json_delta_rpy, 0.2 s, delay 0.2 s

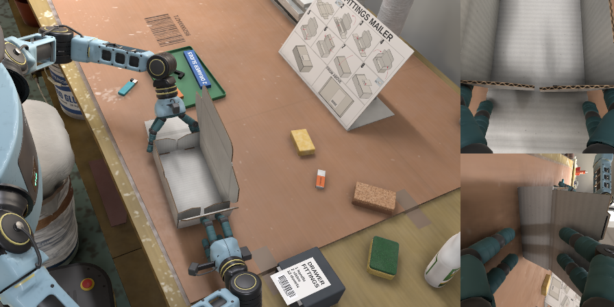R 485 -136 57, -6 94 -34, -2 34 94, 51, tips 18 -33 131, 19 33 131, -19 33 131, -19 -33 131. L 466 189 23, 6 -56 -83, -100 -8 -1, 112, tips 17 79 123, 19 -78 124, -19 -66 130, -19 67 129. Base. Camera 270 -739 1061, 24 62 -75, 96 -28 8

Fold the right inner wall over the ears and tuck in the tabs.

{"right": {"position": {"x": 0.2, "y": 2.0, "z": 2.0}, "grip": 0.46}, "left": {"thumb": {"thumb_x": -0.3, "thumb_y": 1.2, "thumb_z": -0.7}, "index": {"index_x": 0.0, "index_y": -1.1, "index_z": -1.0}, "middle": {"middle_x": -0.5, "middle_y": -1.6, "middle_z": -0.9}, "ring": {"ring_x": 0.0, "ring_y": 1.3, "ring_z": -0.9}}}
